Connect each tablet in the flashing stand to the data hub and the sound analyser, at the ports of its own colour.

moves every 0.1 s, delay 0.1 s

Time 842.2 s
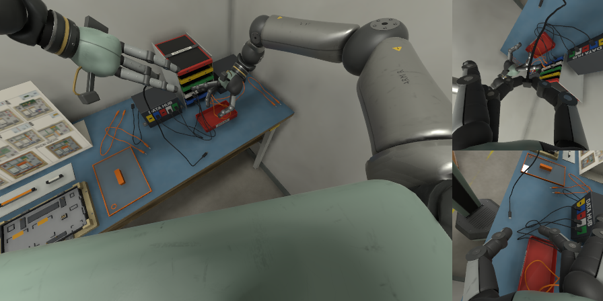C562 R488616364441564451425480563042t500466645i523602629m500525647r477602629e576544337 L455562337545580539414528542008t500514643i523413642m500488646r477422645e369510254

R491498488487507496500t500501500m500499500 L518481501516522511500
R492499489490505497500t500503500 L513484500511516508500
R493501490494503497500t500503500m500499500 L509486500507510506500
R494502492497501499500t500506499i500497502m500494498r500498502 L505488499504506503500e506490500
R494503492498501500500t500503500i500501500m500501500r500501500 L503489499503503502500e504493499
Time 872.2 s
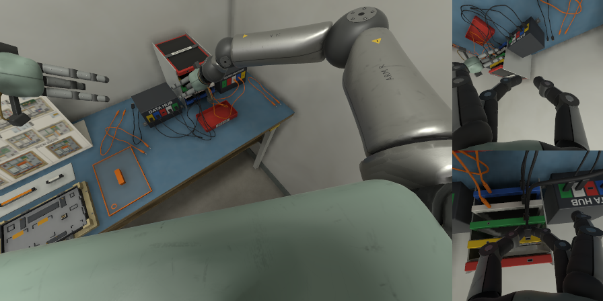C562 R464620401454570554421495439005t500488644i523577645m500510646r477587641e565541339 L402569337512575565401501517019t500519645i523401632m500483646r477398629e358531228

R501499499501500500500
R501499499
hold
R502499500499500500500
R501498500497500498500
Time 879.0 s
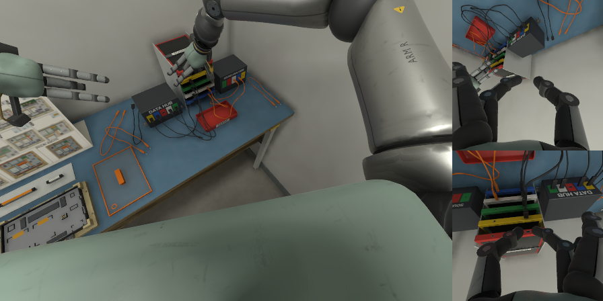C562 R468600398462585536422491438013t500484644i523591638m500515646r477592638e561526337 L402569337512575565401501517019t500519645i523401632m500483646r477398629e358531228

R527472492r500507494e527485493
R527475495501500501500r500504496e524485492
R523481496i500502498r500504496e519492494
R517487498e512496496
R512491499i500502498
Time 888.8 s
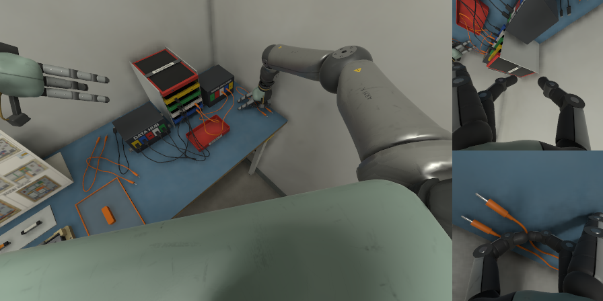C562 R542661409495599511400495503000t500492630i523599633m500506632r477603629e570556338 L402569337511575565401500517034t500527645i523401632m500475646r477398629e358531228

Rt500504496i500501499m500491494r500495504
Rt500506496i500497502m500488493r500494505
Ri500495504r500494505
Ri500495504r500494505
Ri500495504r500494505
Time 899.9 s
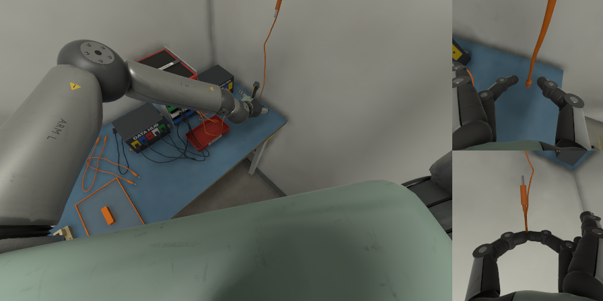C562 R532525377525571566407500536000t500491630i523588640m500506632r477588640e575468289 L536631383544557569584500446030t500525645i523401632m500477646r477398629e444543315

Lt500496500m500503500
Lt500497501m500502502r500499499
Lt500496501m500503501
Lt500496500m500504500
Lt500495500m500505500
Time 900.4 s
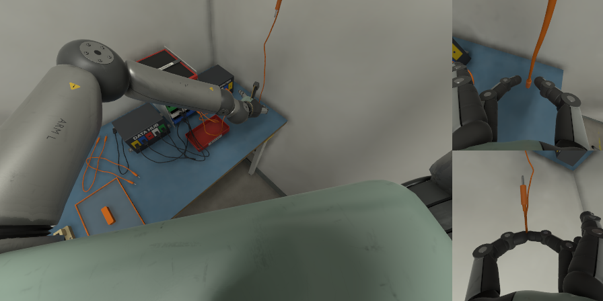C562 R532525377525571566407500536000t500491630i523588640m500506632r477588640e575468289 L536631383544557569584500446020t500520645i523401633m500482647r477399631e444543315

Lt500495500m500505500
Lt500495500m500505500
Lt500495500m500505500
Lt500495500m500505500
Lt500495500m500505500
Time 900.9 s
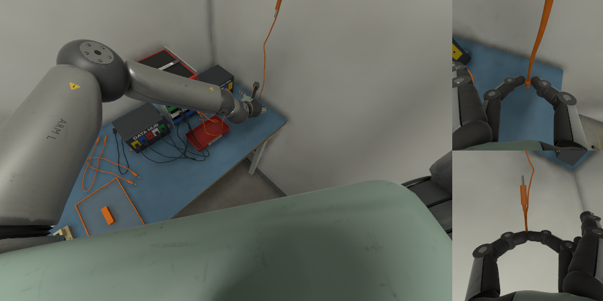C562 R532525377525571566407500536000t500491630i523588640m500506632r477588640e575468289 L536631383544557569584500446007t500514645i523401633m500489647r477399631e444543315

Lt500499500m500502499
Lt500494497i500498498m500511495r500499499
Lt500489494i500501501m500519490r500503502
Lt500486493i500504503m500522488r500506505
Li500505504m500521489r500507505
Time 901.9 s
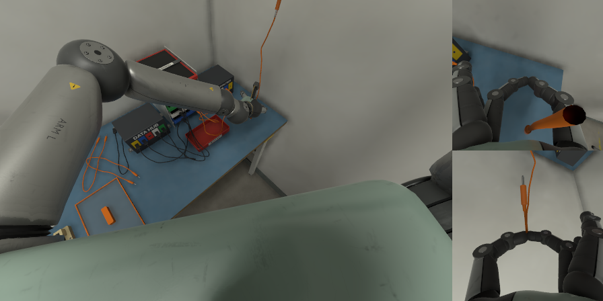C562 R532525377525571566407500536000t500491630i523588640m500506632r477588640e575468289 L536631383544557569584500446000t500509644i523405635m500495646r477406637e444543315

Lm500501500
Lt500493497i500500501m500511495r500497497
Lt500495498i500505504m500507497r500502502
Lt500496498i500506505
Li500506505r500502501
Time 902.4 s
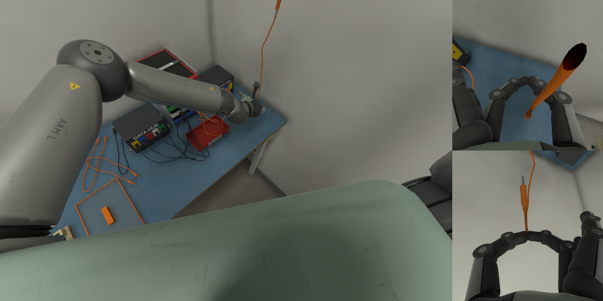C562 R532525377525571566407500536000t500491630i523588640m500506632r477588640e575468289 L536631383544557569584500446000t500509645i523400632m500495647r477403634e444543315

Li500505504
Li500506504r500501500
Lt500497498r500504503
Lm500505498
Lt500503499i500497498m500498499r500500501
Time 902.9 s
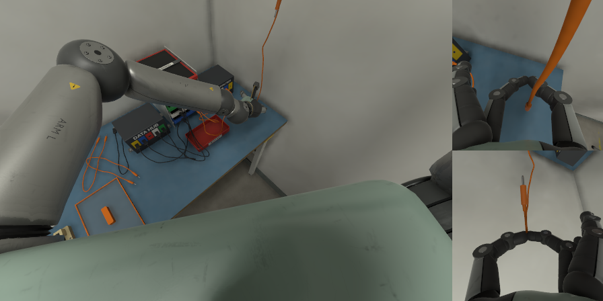C562 R532525377525571566407500536000t500491630i523588640m500506632r477588640e575468289 L536631383544557569584500446000t500509645i523409638m500495647r477406636e444543315

Lt500512500i500492495m500487500r500494495
Lt500517500i500491493m500481500r500490492
Li500492493m500483500
hold
Li500498498
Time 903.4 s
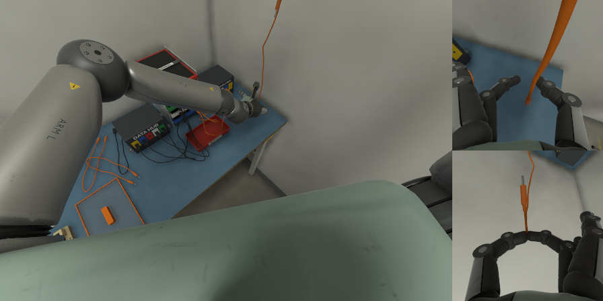C562 R532525377525571566407500536000t500491630i523588640m500506632r477588640e575468289 L536631383544557569584500446027t500523645i523402633m500478647r477398630e444543315

Lt500501500
hold
Li500498498
hold
hold
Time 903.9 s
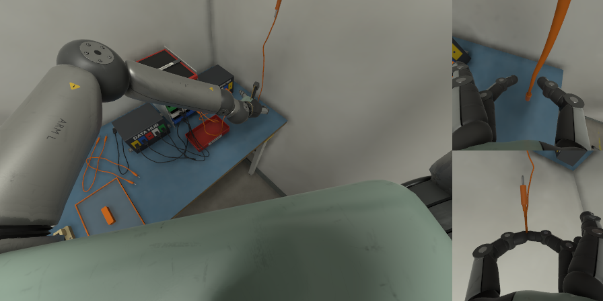C562 R532525377525571566407500536000t500491630i523588640m500506632r477588640e575468289 L536631383544557569584500446032t500526645i523403634m500476646r477397629e444543315

hold
hold
hold
hold
hold
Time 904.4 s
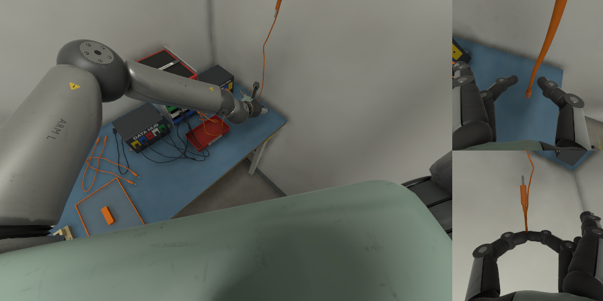C562 R532525377525571566407500536000t500491630i523588640m500506632r477588640e575468289 L536631383544557569584500446032t500526645i523404635m500476646r477397629e444543315

hold
hold
hold
hold
hold
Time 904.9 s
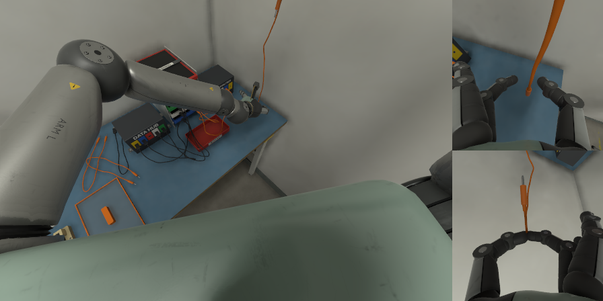C562 R532525377525571566407500536000t500491630i523588640m500506632r477588640e575468289 L536631383544557569584500446032t500526645i523404635m500476646r477397629e444543315

hold
hold
hold
hold
hold
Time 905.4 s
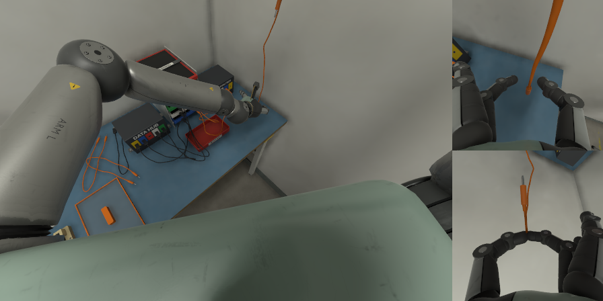C562 R532525377525571566407500536000t500491630i523588640m500506632r477588640e575468289 L536631383544557569584500446032t500526645i523404635m500476646r477397629e444543315

L498499495499500501500
L496500492498500501500
L496500492498500501500
L496500494498500501500
L498499496
hold
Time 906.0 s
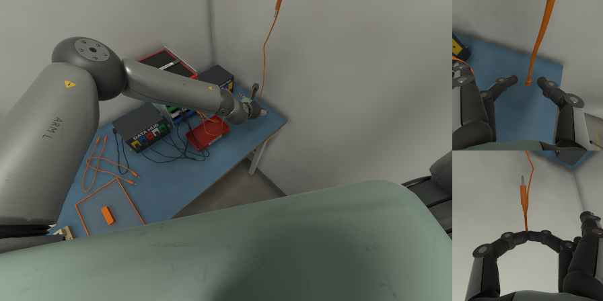C562 R532525377525571566407500536000t500491630i523588640m500506632r477588640e575468289 L534631380543560567584500446032t500526645i523404635m500476646r477397629e443542315

L499499498
hold
L499499499t500498500i500493494m500501500
L500499500499499501500t500499500
L501499501t500496499i500495495m500506499r500501501
Lt500499500i500496496m500501500r500501500
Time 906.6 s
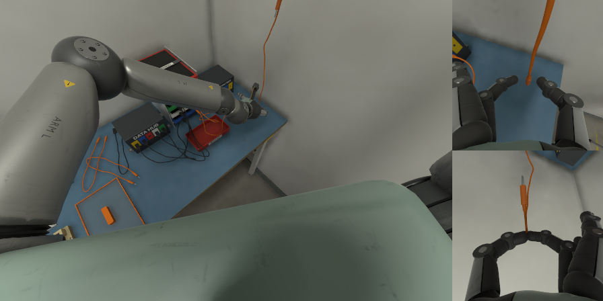C562 R532525377525571566407500536000t500491630i523588640m500506632r477588640e575468289 L534631380542561567585500447031t500525645i523401632m500476646r477397629e443542315

Lt500496500m500503500
Lt500496501m500504501
Lt500496500
Lt500495500m500504500
Lt500495500m500505500
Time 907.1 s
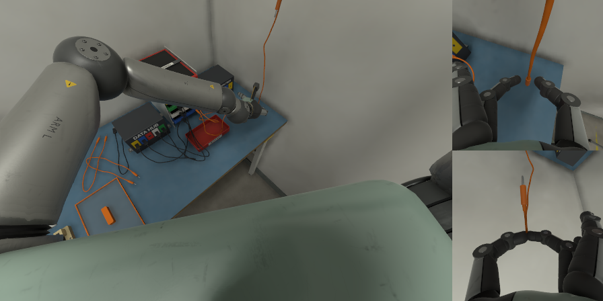C562 R532525377525571566407500536000t500491630i523588640m500506632r477588640e575468289 L535632381542561567585500447021t500520645i523402633m500482647r477402633e444542315

Lt500495500m500506500r500495496
Lt500495500
Lt500495500m500506500
Lt500495500m500506500
Lt500495500m500506500
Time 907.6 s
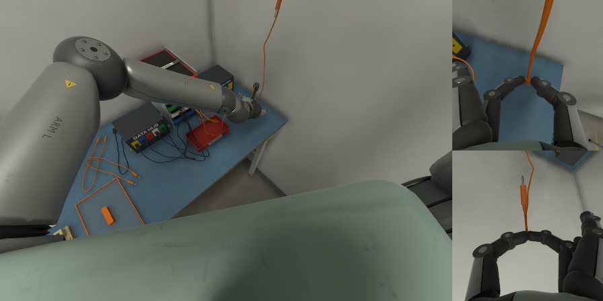C562 R532525377525571566407500536000t500491630i523588640m500506632r477588640e575468289 L534632381542561567585500447007t500514645i523402633m500489647r477399631e443542315

Lt500497499m500505498
Lt500492496i500498498m500513493r500501501
Lt500487493i500501501m500521488r500505504
Lt500486493i500504503m500522488r500508506
Lt500486493i500505504r500507506
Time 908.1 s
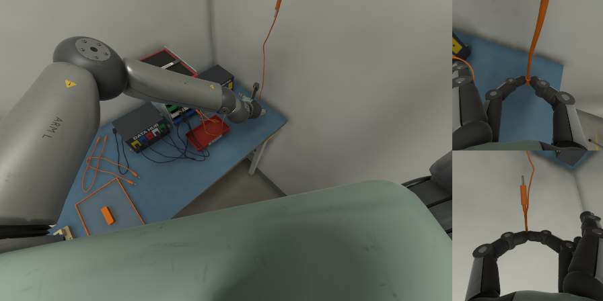C562 R532525377525571566407500536000t500491630i523588640m500506632r477588640e575468289 L534632381542561567585500447003t500512644i523404635m500491646r477401633e443542315

Li500505504m500522489r500506505
Li500506504r500507504
Li500504502
hold
R499500498 L498499498i500504502r500499499
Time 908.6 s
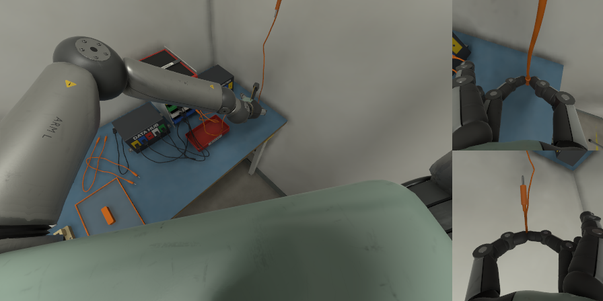C562 R532525377525571566407500536000t500491630i523588640m500506632r477588640e575468289 L534632381542561567585500447003t500511644i523412640m500491646r477414642e443542315

R499505499497499500500 L494497492499501501500i500507504
R500511499493498501500 L490494486498501501500
R501518500489497502500 L484492479496501501500
R501524500486496502500 L479490473495502502500i500504502
R502527501485495502500 L477488470495502503500
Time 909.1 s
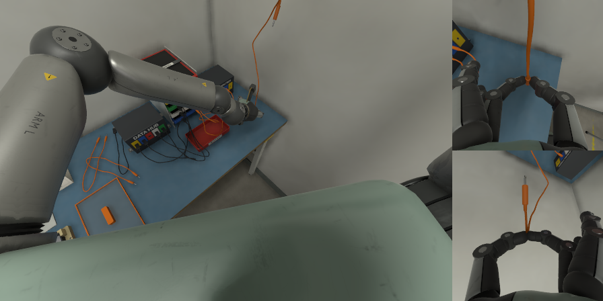C562 R533531377522579557405503532000t500491630i523588640m500506632r477588640e576470292 L529629374542565563584499446003t500511644i523418644m500491646r477416643e439538314

R502529501484494503500 L477488468495502503500
R502529501484494503500e502512518 L477489468494502503500
R502529501484494504500e500512518 L476489468494503503500
R502528500484494504500 L476489469494503502500
R502529500484494504500 L476489469494502502500
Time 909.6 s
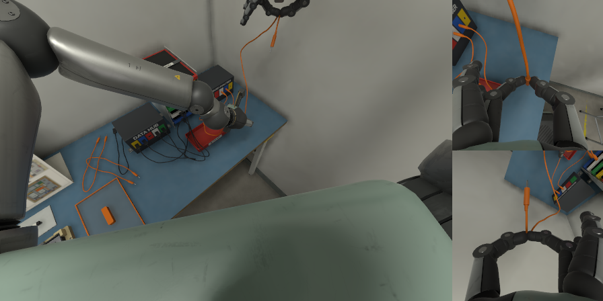C562 R534548378512594532402506520000t500491630i523588640m500506632r477588640e578476301 L517624356541573555581498442003t500511644i523420645m500491646r477416643e426527311

R502533501485494505500 L476489468494502503500
R502535501486494505500 L478489470495502503500
R502536500488495504500 L480490473496502502500
R501539499490495503500 L482492476496502502500
R500539498493497503500e501519516 L486494481497501502500
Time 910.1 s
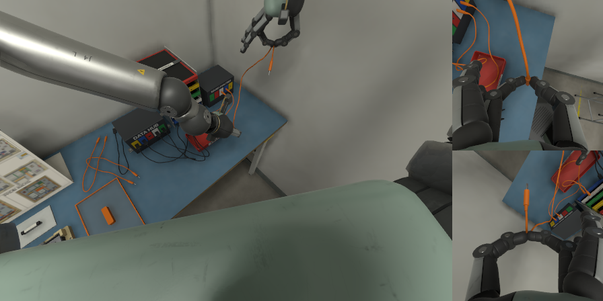C562 R535568378502600507400502508000t500491630i523588640m500506632r477588640e579486312 L505619340540579546580495440003t500511644i523420645m500491646r477416643e414519305

R499539498496498502500e502518514 L490495485498500501500
R499540497498499501500e503519514 L493496489
R499539497e504520514 L494497492
R499539497e506526516 L495497493
R498539497e506528516 L496497494500501500500
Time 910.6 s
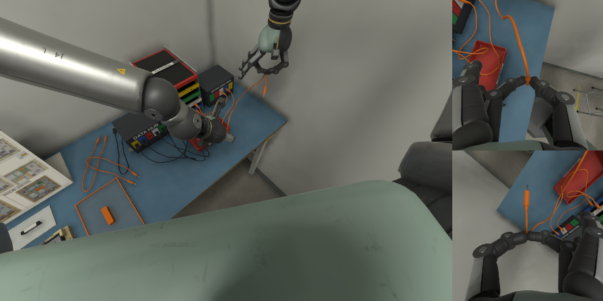C562 R535590377500600501400500506000t500491630i523588640m500506632r477588640e582496320 L500617334539581544579495439003t500511644i523420645m500491646r477416643e410515302

R499539497e504527515 L496498494
R499539497e504530515 L495498493
R498539497 L495498493
R499539497 L496498493
R498539497e500530512 L496498493e498496497
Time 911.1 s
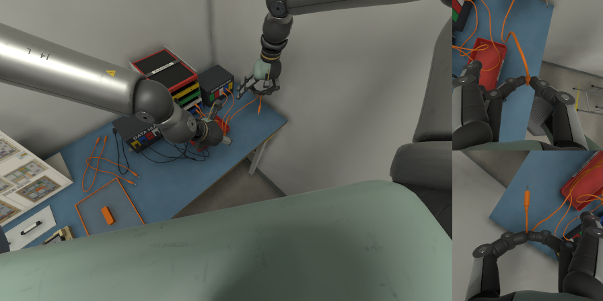C562 R534612376500600501400500506000t500491630i523588640m500506632r477588640e585511327 L498616331539581543579495439003t500511644i523420645m500491646r477416643e407514300

R498539497e500531511 L495497493
R499540497 L495497493
R499539497 L495497494
R498536497t500497499i500504498m500501498r500504497e495528508 L496498494
R498532497t500487501i500510493m500513499r500510493e496524506 L496498494
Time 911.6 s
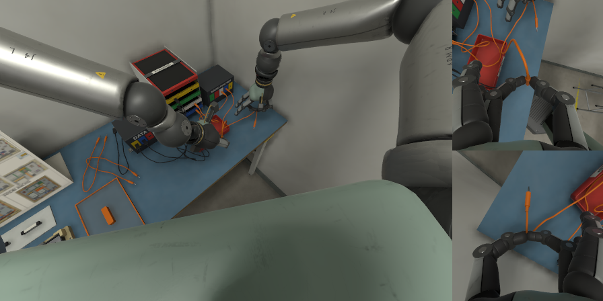C562 R534634375500600500400500506000t500491630i523588640m500506632r477588640e584525333 L496615328539581543579495439003t500511644i523420645m500491646r477416643e405512299

R499525498t500480500i500513490m500521499r500513490 L497498495
R500515499t500482500i500511491m500520500r500511491 L498499496
R500507498
R500501499m500506500
R504495504t500497500 L500499499
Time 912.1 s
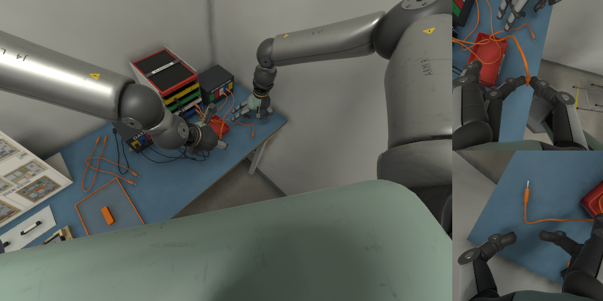C562 R533644375500600501400500506036t500473629i523602629m500526631r477602629e583534334 L495614326539581543579495439003t500511644i523420645m500491646r477416643e404512298

R508491510
R514487517t500499500e501502500
R517484522e501502500
R518484522e497499501
R517484521
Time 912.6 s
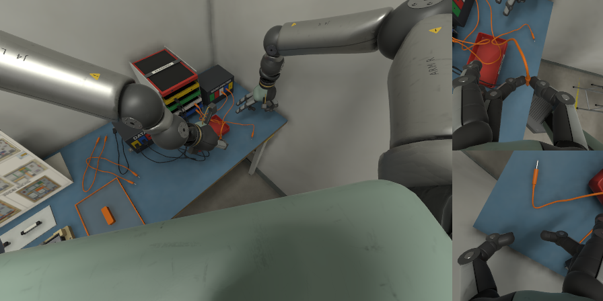C562 R540639384500600501400500506039t500470629i523602629m500528631r477603629e585533334 L495614326539581543579495439003t500511644i523420645m500491646r477416643e404512298

R513487516
R508491510
R504495504
hold
hold
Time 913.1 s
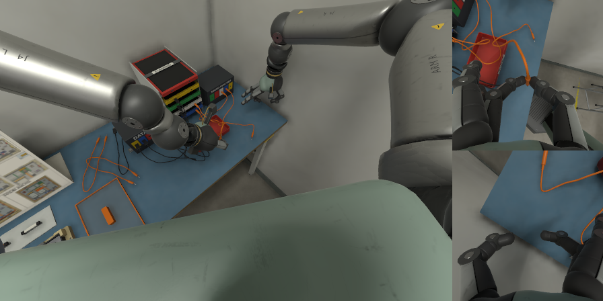C562 R545634391500600501400500506039t500470629i523602629m500528631r477603629e584532334 L495615326539581543579495439003t500511644i523420645m500491646r477416643e404512298

Rm500501500
Rt500495506m500506505
Rt500481515m500520514
Rt500469517m500536516
Rt500464512m500539510
hold
Rt500481499m500513499
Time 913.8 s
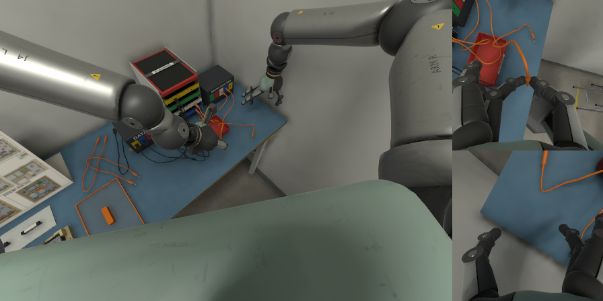C562 R545634391500600501400500506111t500438647i523602629m500567647r477603629e584531334 L495615326539581543579495439003t500511644i523420645m500491646r477416643e404512298

Rt500490498
Rm500501500
R500498499t500500499m500498500 L500499499500499500500
R500493497501505502500t500505499m500494500 L501496501499496498500
R502487495502511505500t500509500m500491500 L504493503497492495500
R504479492503518508500t500510500m500490500 L506490505495486492500
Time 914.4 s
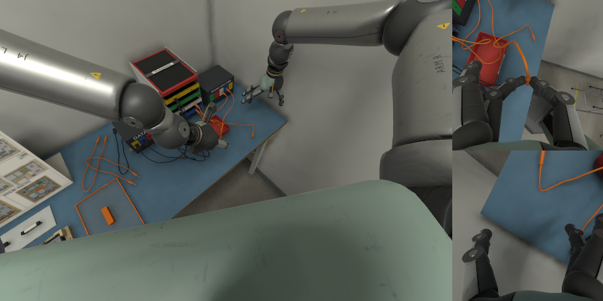C562 R545633390498600502401498511123t500429645i523602629m500570647r477603629e586531333 L495614327539581544581492442003t500511644i523420645m500491646r477416643e405512298

R505473490503524511500t500510500m500489500 L509487507494482489500
R507469487502530515500t500509500m500489500 L512482511492477485500
R508467485500533519500m500489500 L513479514490472482500
R509468482499534521500t500506500m500489500e549506464 L515475518488469478500e504496500
R509471480498534521500t500506500m500488500 L517472520488467476500e506497501
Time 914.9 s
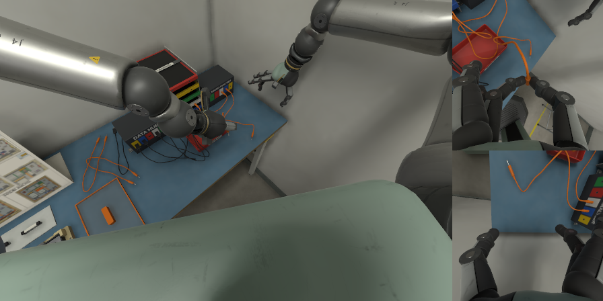C562 R548617385475596512424473559095t500441646i523602629m500554647r477603629e609531321 L501605334541577549591462484003t500511644i523420645m500491646r477416643e406511299

R509477479497532520500t500507499m500488500 L517470521487466475500e507499503
R510482478496530519500t500508499m500488500 L517469522486465473500e509500504
R510488477496526517500t500508499m500489500 L518468523486465473500
R510493476496523516500t500508500m500488500 L518468524486465473500
R510497476496520516500t500509500m500488500 L518468524487467472500
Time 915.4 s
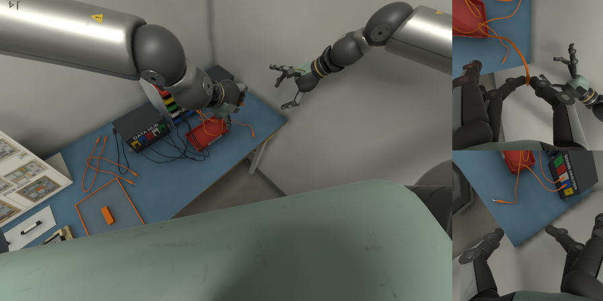C562 R554607374454584527479460589069t500450645i523602629m500537647r477603629e632538299 L511588347542570558552429548003t500511644i523420645m500491646r477416643e410509300

R510500476495518515500t500509500m500490500 L518468524487468471500
R510503476494517515500t500509500m500495500 L518467525486468470500e517502507
R511504476494516516500t500510500m500496500 L518467525487469470500e518501507
R511504476493515516500t500511500m500498500 L518467524487470469500e517504507
R511503476493514516500t500512500 L518467525487471467500e517508508
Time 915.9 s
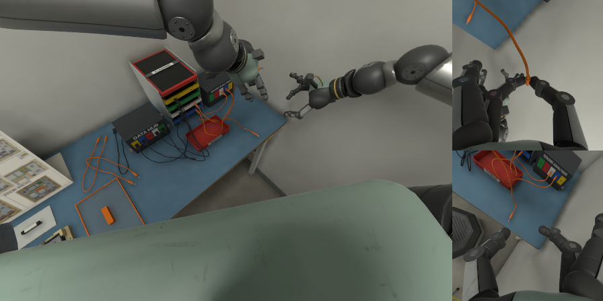C562 R560608362441573536522471593046t500462645i523602629m500526647r477603629e643546275 L521570362540562567472438574003t500511644i523420645m500491646r477416643e419510304

R510503477493513516500t500502500i500500501m500496499r500499501 L517469524488473468500e517509508
R509503478493512515500t500504499i500497503m500491498r500498502 L516470523488475469500e518507507
R508502481494510513500t500502500i500500501m500501500r500500501 L514474519490479473500e517507506
R506502484495507511500t500502500m500501500 L511477515492483478500
R502504490496505508500t500504500i500501499m500505501 L507482510495488485500
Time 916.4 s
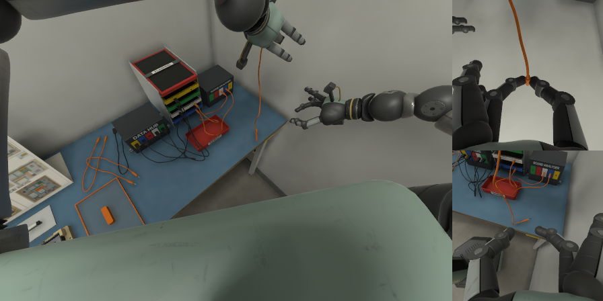C562 R565609351432560542548492588034t500470645i523602630m500521646r477602629e645550254 L531555375540554574418485556003t500511644i523420645m500491646r477416643e427513308

R498505496497503505500 L504486506497493490500
R495505499498502502500i500502498 L501489502498496494500
R493506501 L500489501499498497500
R492506503 L499489499
R491507504 L499489498
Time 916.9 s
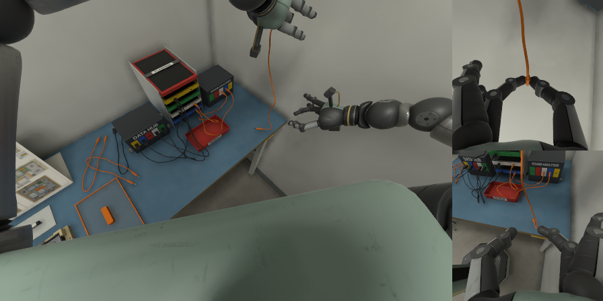C562 R564613350430558543552500585034t500473645i523601631m500525647r477602629e646551252 L533548379540553575412500547003t500511644i523420645m500491646r477416643e431513308

R490508504 L500488498
R490508505 L500488498500500499500
R490507505 L499489498
R490507504 L498489499
R490508504 L498489499
